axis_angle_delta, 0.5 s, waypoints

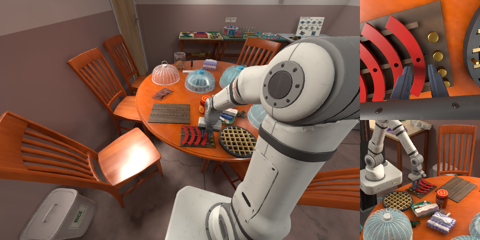R 429 133 36, 0 0 -100, 5 -100 0, 26. Camera 1 171 597, 66 18 -73, 26 -96 0

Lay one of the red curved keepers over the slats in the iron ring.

position: 0.0 0.0 -1.0; rotation: 0.34 -0.91 0.26 0.1
